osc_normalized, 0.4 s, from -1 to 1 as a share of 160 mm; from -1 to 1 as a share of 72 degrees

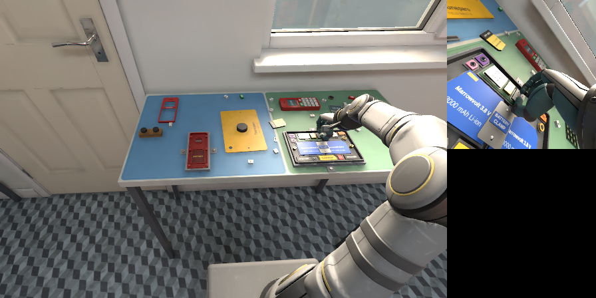R 521 -198 812, 0 0 -100, 100 0 0, 3, tips 15 28 89, 16 50 90, 5 36 62. Base. Head -3 48. Camera 16 154 1326, 67 -4 -74, -5 -100 0

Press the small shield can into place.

[0.001, 0.000, 0.062, -0.002, -0.002, -0.001, 0.80, 0.000, -0.009, 0.004, -0.004, 0.016, 0.011, 0.000, 0.000, 0.000, 0.000, 0.000, 0.000, 0.000, 0.000]
